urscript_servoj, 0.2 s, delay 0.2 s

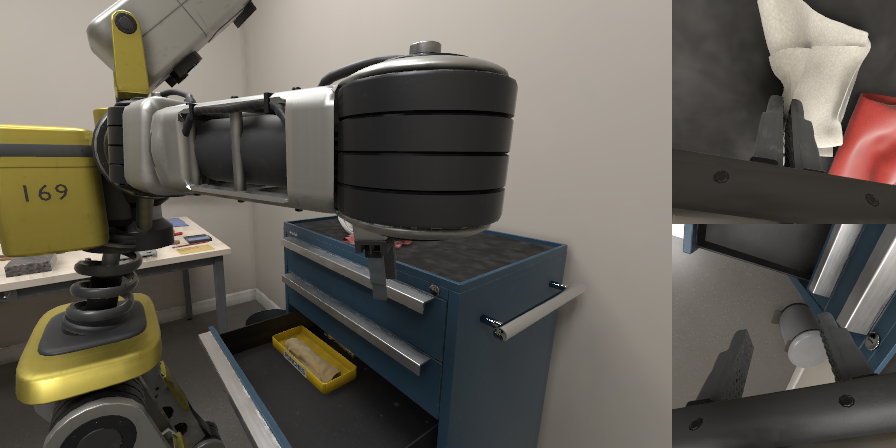R joints 85 76 -84 134 -98 86 -64, 348 -269 421, 18 1 -98, 83 54 15, 56. L joints 86 22 -73 57 -101 91 -142, 609 158 454, 13 -10 -99, 7 -99 11, 4. Torso joints 436. Base. Camera 8 -626 614, 55 81 -20, 83 -56 0
servoj([1.4911, 1.3179, -1.4735, 2.3362, -1.7151, 1.4968, -1.1241]) # right
rq_move(124) # right
servoj([1.5037, 0.3829, -1.2791, 0.9873, -1.7633, 1.5948, -2.4869]) # left
rq_move(246) # left
set_torso([0.436])
set_base([0.000, 0.000, 0.0000])

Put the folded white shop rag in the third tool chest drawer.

servoj([1.5622, 0.3617, -1.2718, 0.9661, -1.7438, 1.6585, -2.4812]) # left
rq_move(252) # left
